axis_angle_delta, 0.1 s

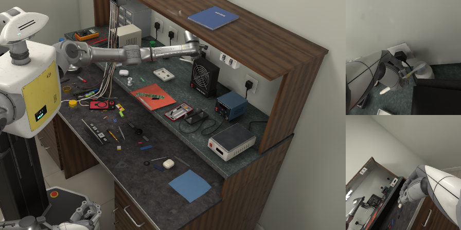R 451 -253 250, 0 100 0, 100 0 0, 0, tips 19 45 123, 19 57 124, 7 47 76, -11 44 68. L 563 852 264, 3 -1 -100, -3 -100 1, 6, tips 17 -39 134, 25 -61 135, 7 -61 135, -11 -60 131. Base. Camera 866 -952 1341, -17 75 -63, 95 29 9

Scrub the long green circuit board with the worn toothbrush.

right position: 0.0 0.0 0.0; rotation: 0.99 0.12 0.01 0.1; thumb: 0.0 0.3 -0.1; index: 0.0 -0.3 -0.2; middle: 0.0 0.0 -0.2; ring: 0.0 0.1 -0.2
left position: 0.0 -0.1 -0.3; rotation: 0.07 0.99 -0.09 0.1; gripper: 0.0; thumb: -0.4 -2.2 -0.9; index: -0.2 1.3 -0.5; middle: -0.1 0.7 -0.3; ring: 0.0 0.3 -0.1
base: 0.0 0.0 0.0
